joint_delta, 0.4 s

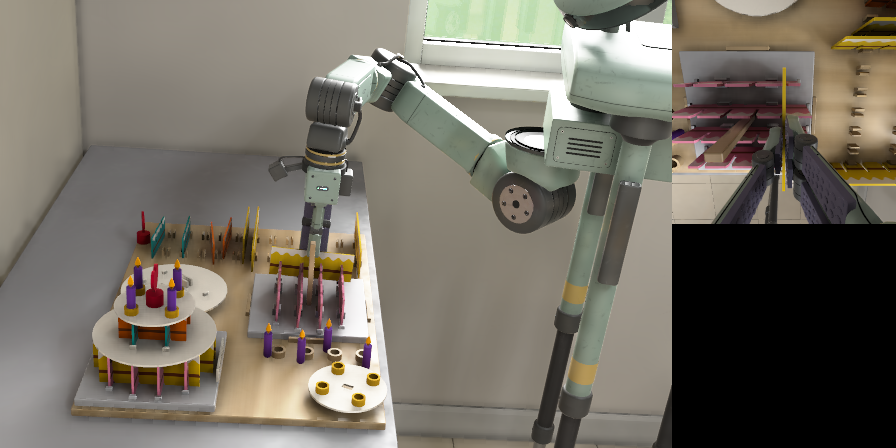R joints 34 109 -71 118 -67 96 77, 573 198 904, 5 1 -100, 21 -98 0, 2. Torso joints 544. Camera 336 1499 1570, 14 -89 -43, -98 -19 7

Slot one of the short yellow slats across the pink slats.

R492489483482509503487498
